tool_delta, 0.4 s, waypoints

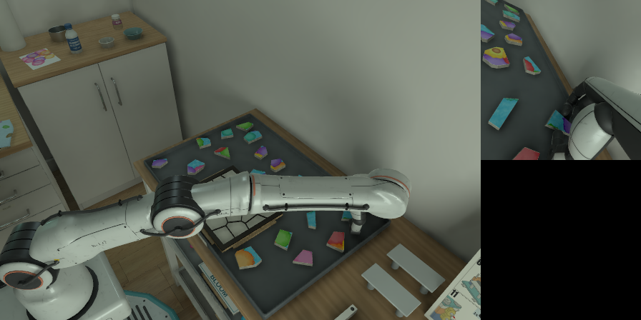R 290 800 625, 1 100 2, 25 -2 97, 20, tips 24 38 155, 24 96 157, 9 62 106, -14 57 94, -30 55 84. Base. Camera 807, -2 68 74, 100 3 0

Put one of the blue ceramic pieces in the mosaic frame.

R500500502500500501495t501502500i501496499m500500500r499500500l500500500 B500499500
